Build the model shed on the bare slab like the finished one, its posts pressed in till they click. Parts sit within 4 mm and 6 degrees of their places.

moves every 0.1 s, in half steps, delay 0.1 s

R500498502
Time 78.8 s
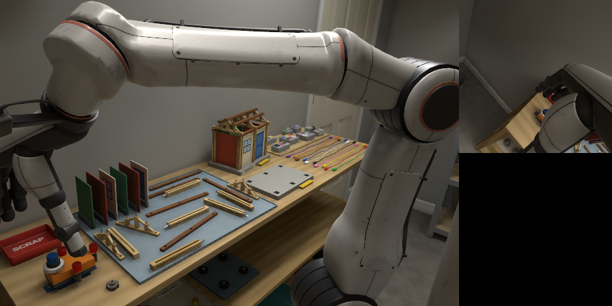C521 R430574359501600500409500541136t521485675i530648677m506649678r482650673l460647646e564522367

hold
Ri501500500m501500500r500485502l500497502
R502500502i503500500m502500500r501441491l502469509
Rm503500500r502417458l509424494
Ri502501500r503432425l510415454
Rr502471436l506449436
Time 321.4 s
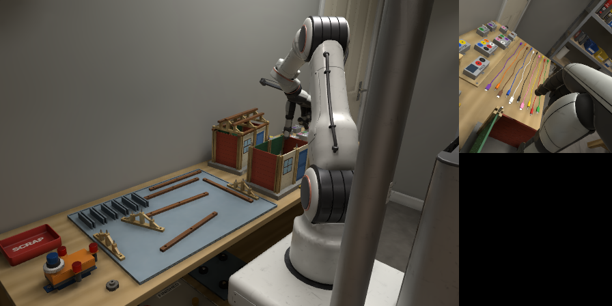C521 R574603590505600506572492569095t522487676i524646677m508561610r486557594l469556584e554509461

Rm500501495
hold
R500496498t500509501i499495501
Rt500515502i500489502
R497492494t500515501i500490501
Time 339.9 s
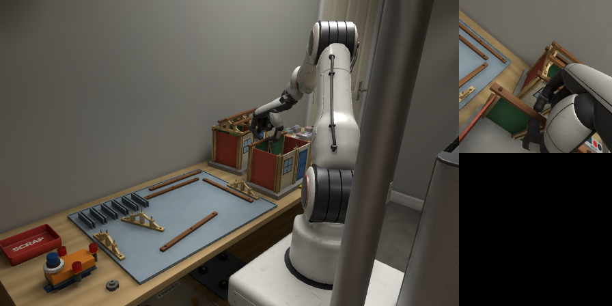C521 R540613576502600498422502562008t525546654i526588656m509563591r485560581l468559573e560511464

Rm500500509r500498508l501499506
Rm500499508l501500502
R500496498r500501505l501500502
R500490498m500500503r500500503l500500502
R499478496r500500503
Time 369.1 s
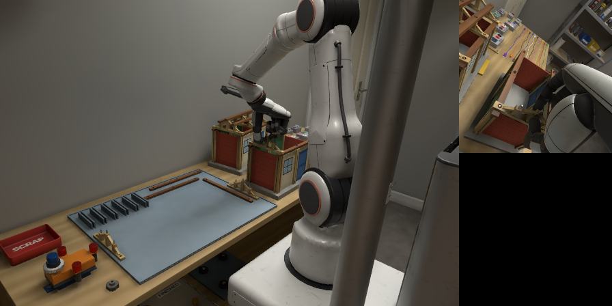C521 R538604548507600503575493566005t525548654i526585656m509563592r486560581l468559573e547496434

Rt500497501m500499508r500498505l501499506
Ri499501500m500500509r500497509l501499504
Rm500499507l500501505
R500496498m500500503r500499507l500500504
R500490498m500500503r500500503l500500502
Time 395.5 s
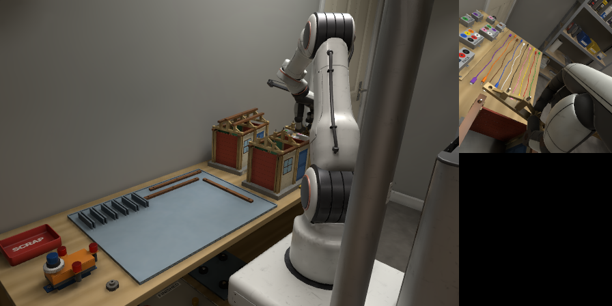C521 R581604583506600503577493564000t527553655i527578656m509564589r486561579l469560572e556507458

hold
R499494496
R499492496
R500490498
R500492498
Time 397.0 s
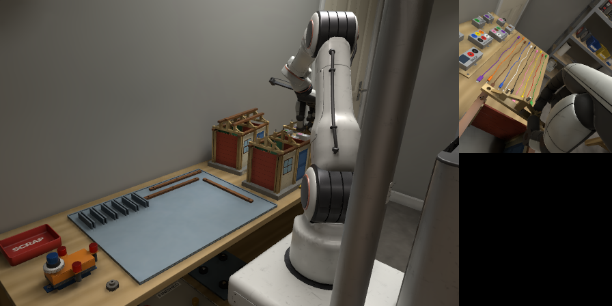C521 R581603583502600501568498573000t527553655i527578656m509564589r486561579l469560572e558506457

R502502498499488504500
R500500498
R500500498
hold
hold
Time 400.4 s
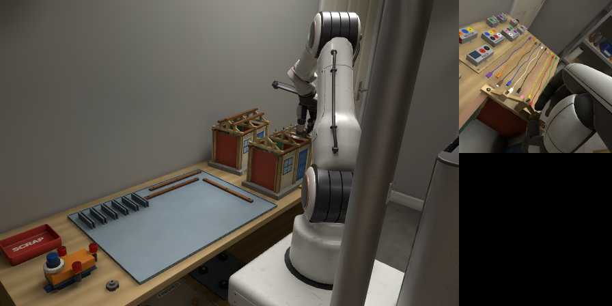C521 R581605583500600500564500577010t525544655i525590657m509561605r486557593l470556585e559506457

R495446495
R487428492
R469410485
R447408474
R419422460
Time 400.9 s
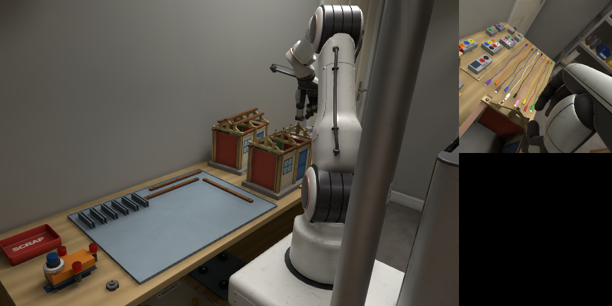C521 R573584580500600501564499577010t525544655i525590657m509561605r486557593l470556585e557502449

R397446452498502500500
R384472446
R380496445498502500500
R382520444498502500500
R380536445
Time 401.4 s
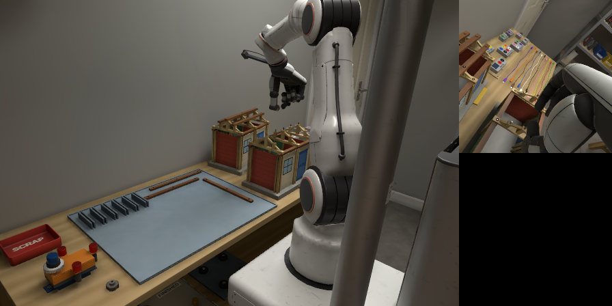C521 R544580568500600501565499576010t525544655i525590657m509561605r486557593l470556585e549498439

R388552447496502501500
R393564451
R399578453498502502500
R408588456498502502500
R419596460498502502500
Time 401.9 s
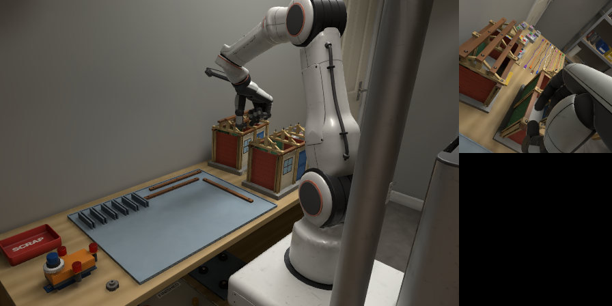C521 R516598556501600500567499574010t525544655i525590657m509561605r486557593l470556585e541499440

R427604465
R438612469
R451614475498502502500
R467610481
R476606488
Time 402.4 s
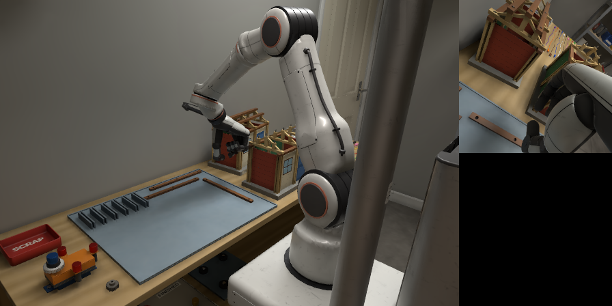C521 R500631549501600499568500573010t525544655i525590657m509561605r486557593l470556585e529507450

R487590492
R495574495
R499548496
R502530498
R502514498
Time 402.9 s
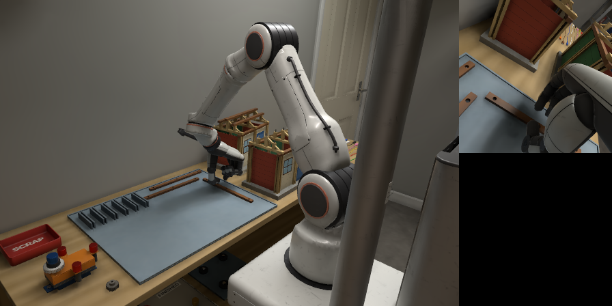C521 R498647548500600499568501573010t525544655i525590657m509561605r486557593l470556585e523513457

R502506500
hold
hold
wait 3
R504498499
hold
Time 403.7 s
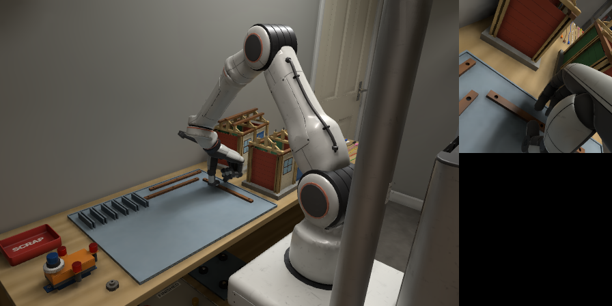C521 R498648548500600499568501573010t525544655i525590657m509561605r486557593l470556585e523514457

hold
hold
R500504498
R500512498
R500520498
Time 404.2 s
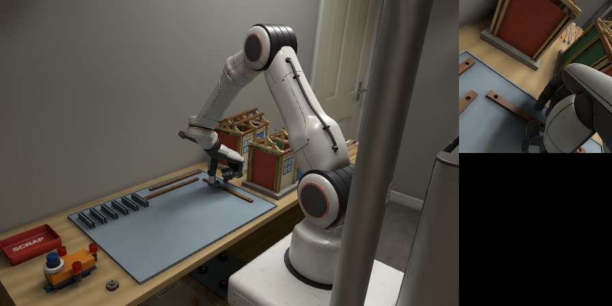C521 R498649548500600499568501573010t525544655i525590657m509561605r486557593l470556585e523514458

R502520500
R502516498
R502510498502500500500
R502506498
hold
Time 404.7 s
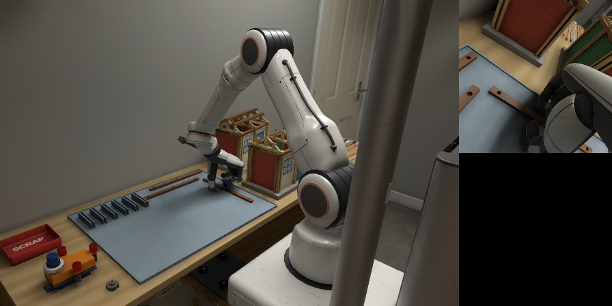C521 R498653548500600500568500573010t525544655i525589656m509561605r486557593l470556585e522516459

hold
Rt499503500i500498501
Rt499505500i500496501
hold
Rt500503500i500495500
Rt500502500i500495500
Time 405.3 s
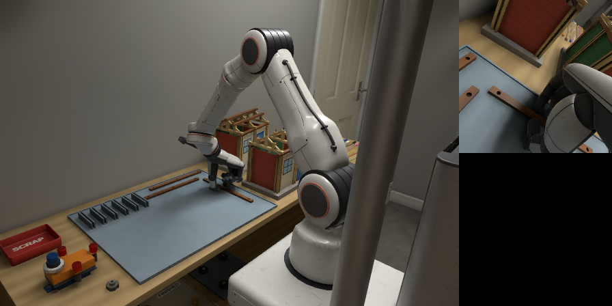C521 R498653549500600500568500573004t524549655i525586656m509561605r486557593l470556585e522516459

Rt500502500
Rt500503500i500496501
Rt500503500i500496501
Rt500499500i500499501
Rt501504497i501495497m500500499r500500499l500500498
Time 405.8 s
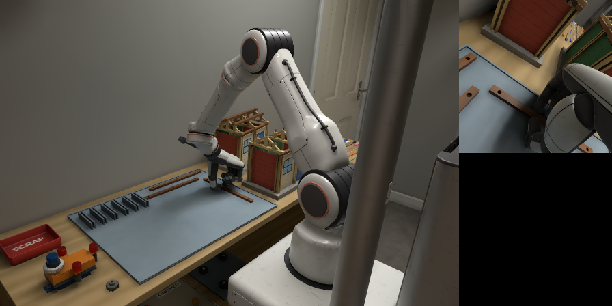C521 R498652549500600500568500573000t524551655i525584657m509561605r486557593l470556585e522516459

R499504496t502509495i502490495m500500496r500500496l500500496
Rt502514493i502487493m500500495l501500496
Rm500500495r500500496l501501496
Rm500500495r499500496l501501496
R502502498m500500496r499500496
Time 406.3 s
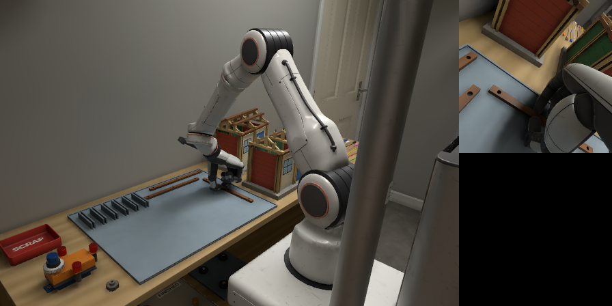C521 R498653548500600500568500573000t524552654i526582655m509562597r486557587l470557578e522516459

Rm500500496r500501496l500501497
R502504498m500500496r500501496l500501497
Rm500500496r500501496l500501497
Rm500501496r500501497l500501497
hold
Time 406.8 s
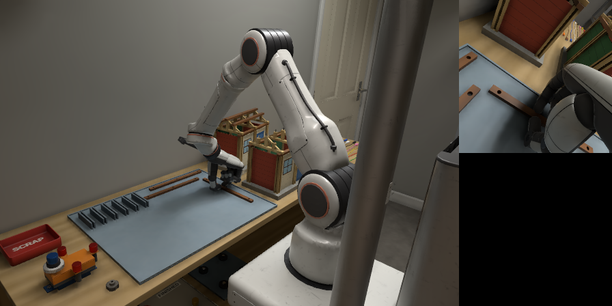C521 R498653548500600500568500573000t524552654i526582655m509562592r486558582l469558574e522516459

Rm500502498r499502498l500501498
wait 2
R502498498
R502496498
R502482498
R502464500
R502440500500494500500
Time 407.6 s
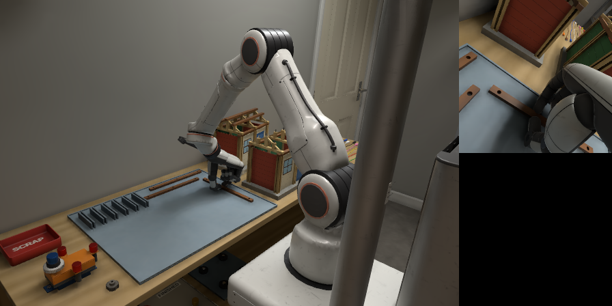C521 R498649548500600500568500573000t524552654i526582655m509564590r485560580l469559572e523514458

R501420496498486500500
R504400489500474500500
R507388481500462500500
R513388468498456500500
R515392455498450500500
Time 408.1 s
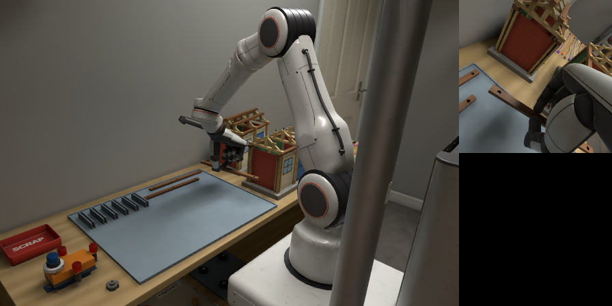C521 R499623545500600500545500589000t524552654i526582655m509564590r485560580l469559572e536500440

R518404450500450500500
R519414452500452500500
R518422463498456500500
R520434476498462500500
R521446491496468501500
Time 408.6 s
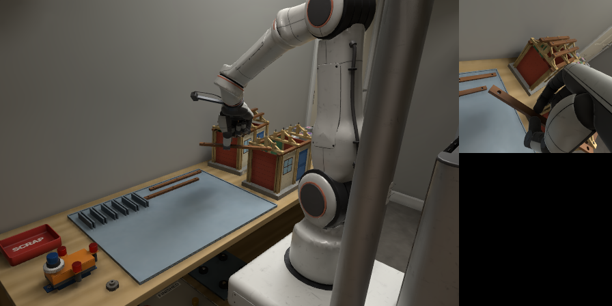C521 R504600534501600501504499600000t524552654i526582655m509564590r485560580l469559572e553493417

R524452500496472501500
R524460512498474500500
R525466518498476502500
R525472526498476502500
R525476528500478500500
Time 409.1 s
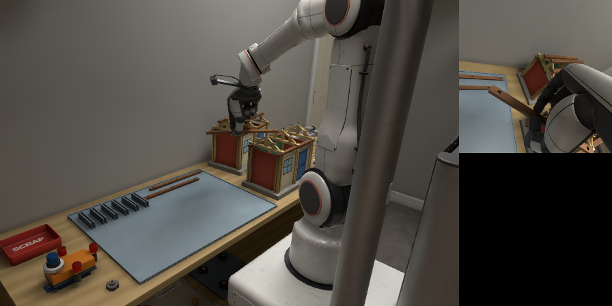C521 R510589537500600499479501598000t524552654i526582655m509564590r485560580l469559572e555493413

R525482530500478500500
R527482532500476500500
R528484538500476500500
R529486544500474500500
R534488549502472500500
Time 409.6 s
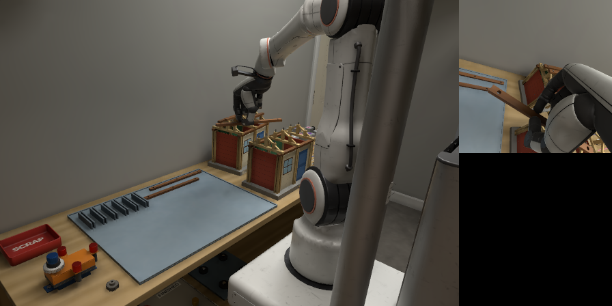C521 R517585546500600499460501592000t524552654i526582655m509564590r485560580l469559572e554493421

R539490554502470502500
R548492559500468502500
R557496562500468500500
R566500560500468500500
R572506557500472500500
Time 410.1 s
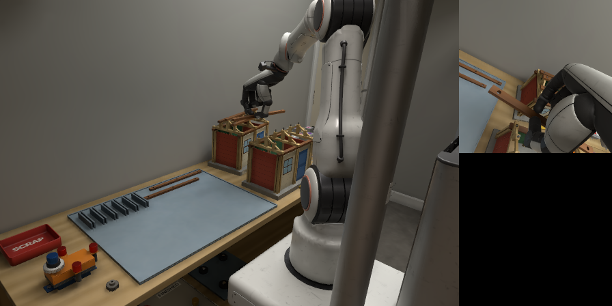C521 R532584563500600499432501574000t524552654i526582655m509564590r485560580l469559572e557498441

R570522547502480500500
R564538534502490500500
R539540518
R517534505500500500500
R504522497
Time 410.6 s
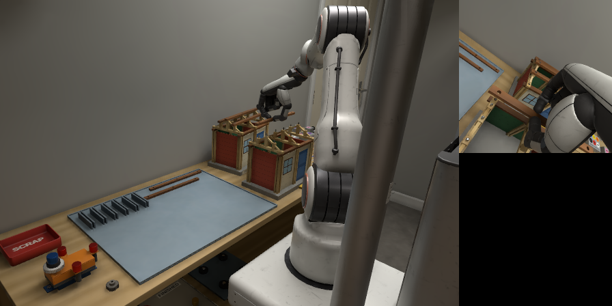C521 R545591571499600499425500567000t524552654i526582655m509564590r485560580l469559572e561504453

R499510496
hold
hold
hold
hold
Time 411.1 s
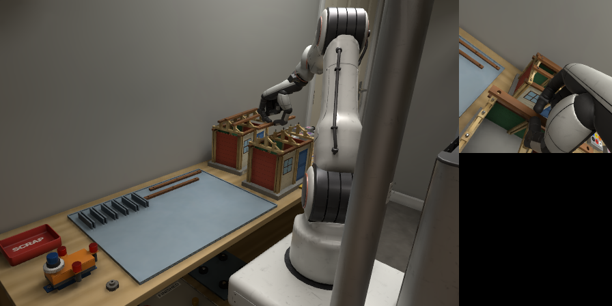C521 R545594571500600499426500567000t524552654i526582655m509564590r485560580l469559572e561504453

R499500496
R497500496
R497498496
hold
hold
hold
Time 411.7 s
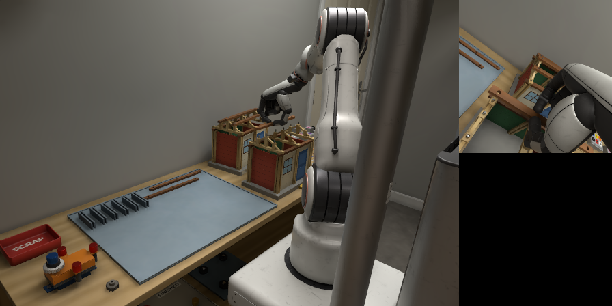C521 R545594571500600499426500567000t524552654i526582655m509564590r485560580l469559572e561504453

R500506498
R500514498
R501518496
R502514498502500502500
R500510498
R500506498
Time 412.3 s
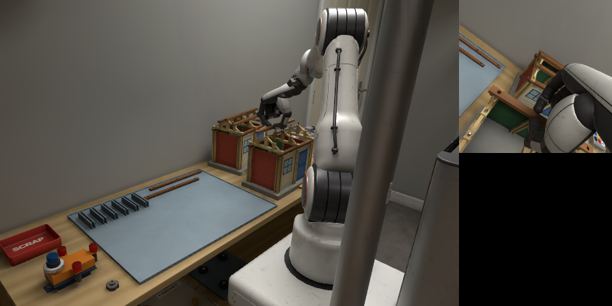C521 R545598571499600500426499567000t524552654i526582655m509564590r485560580l469559572e562504454

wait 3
R499498496
hold
R499500496500498500500
R500504498
R500510498
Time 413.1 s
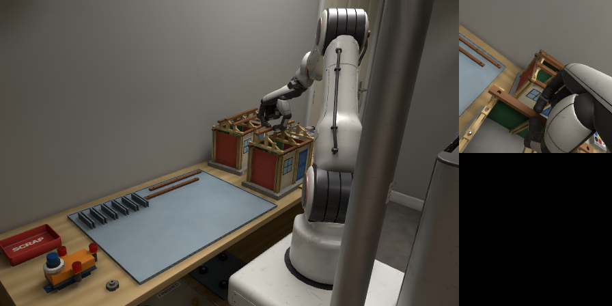C521 R545599571499600500425500566000t524552654i526582655m509564590r485560580l469559572e562505454

R499510496
R499510496
R500508498
R500510498
hold
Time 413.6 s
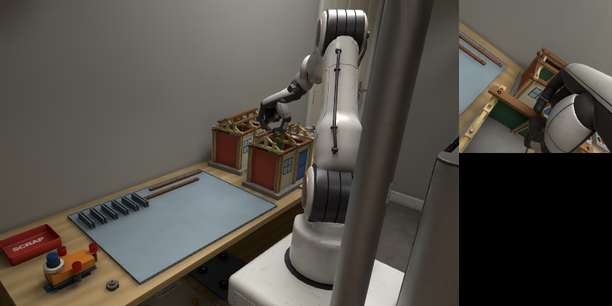C521 R545602571499600500425499566000t524552654i526582655m509564590r485560580l469559572e562505455

R500498498
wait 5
Rt501512495m500500499r500501499
Rt501506498i501494498r500501500
Rt500499500i500500501m500500501r500499500
Ri500501500m500500501r500499500
Rt500498500i500502500
Rt500498500i500502499
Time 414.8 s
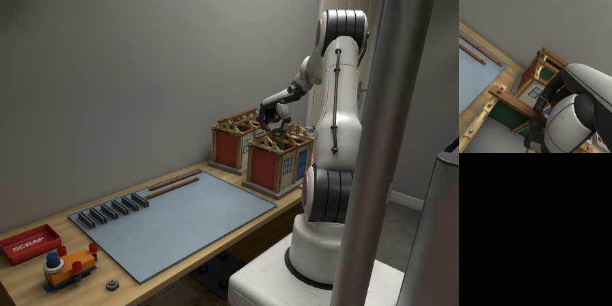C521 R545602571499600500425500566003t524550654i526584656m509564590r486560580l469559572e562505455

Rt500497500i499503500
Rt500494500i499505500m500499506r500500505l500499502
Rm500499508r500499505l501497508
Rm500500508r500498510l501498505
Rt500499501i500501501m499500508l501498508
R499496496m500498506r500499506l501499506
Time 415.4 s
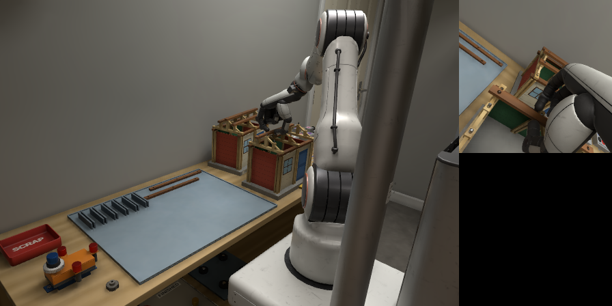C521 R545602571499600500425500566011t524544654i525589656m509563599r486558588l469557578e562505455

R499494496m500499505
R500488498r500500503
R500478498
R489470496m500500501
R474466490
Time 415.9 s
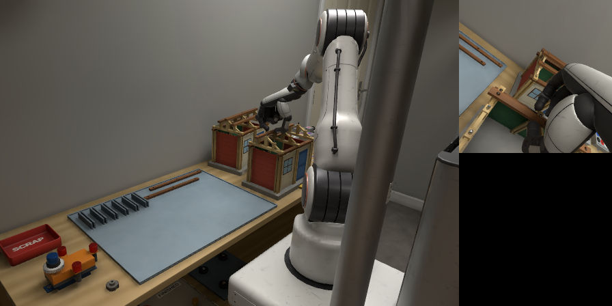C521 R545599571499600500425500566011t524544655i525590657m509562605r486557594l470556584e561504454

R447474484
R422492478500502500500l500500501
R400510474
R392520469
R383530468
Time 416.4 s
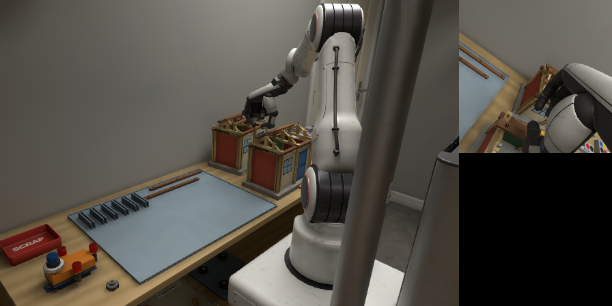C521 R522598566499600499426500567011t524544655i525590657m509561605r486557594l469556585e555502449

R381536469502502500500l501500500
R379544467
R383548468502502502500
R385558468500502502500
R392562469
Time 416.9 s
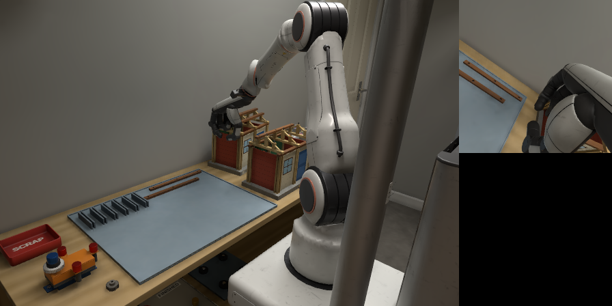C521 R493609559500600499427501568010t524544655i525590657m509561605r486557594l470556585e544503450

R394572471502502502500
R399580474
R413586476502502502500
R432586481
R453582485
